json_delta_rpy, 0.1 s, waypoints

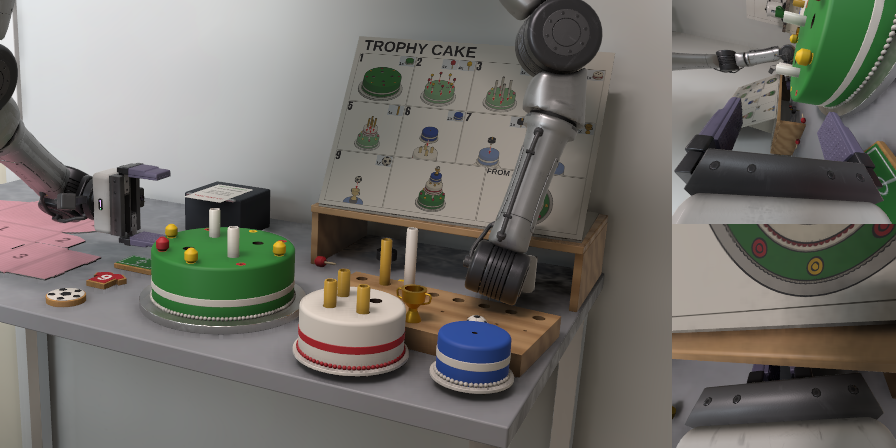R -25 -415 37, 81 -51 -27, -53 -85 0, 14. L 148 96 110, -64 -77 0, 0 0 -100, 94. Base. Camera -1219 235 465, 92 -29 -26, -29 -96 4

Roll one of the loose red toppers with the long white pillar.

{"right": {"position": {"x": -2.3, "y": -4.1, "z": -0.3}, "rotation": {"roll": 0.4, "pitch": 0.5, "yaw": 0.0}, "grip": 0.10}, "left": {"position": {"x": -0.1, "y": 0.0, "z": 0.8}, "rotation": {"roll": 0.4, "pitch": -0.1, "yaw": 0.1}}, "base": {"forward": 0.0, "left": -0.1, "turn_left": 0.0}}
